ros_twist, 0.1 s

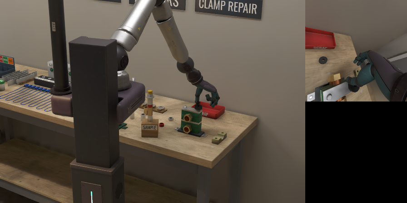R 518 -258 140, 0 0 -100, 59 -81 0, 52, tips 23 11 125, 24 78 126, 6 77 126, -10 40 66, -22 39 60. Base. Camera -1503 -716 969, 88 31 -37, 34 -94 0

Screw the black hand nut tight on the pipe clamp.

twist: {linear: {x: -0.077, y: -0.016, z: -0.003}, angular: {x: 0.00, y: 0.00, z: 0.00}}
gripper: {position: 0.042}
thumb: {thumb_x: -0.004, thumb_y: 0.013, thumb_z: -0.001}
index: {index_x: 0.000, index_y: 0.000, index_z: 0.000}
middle: {middle_x: 0.000, middle_y: 0.000, middle_z: 0.000}
ring: {ring_x: 0.000, ring_y: 0.000, ring_z: 0.000}
little: {little_x: 0.000, little_y: 0.000, little_z: 0.000}
cmd_vel: {linear: {x: 0.000, y: 0.000}, angular: {z: 0.00}}
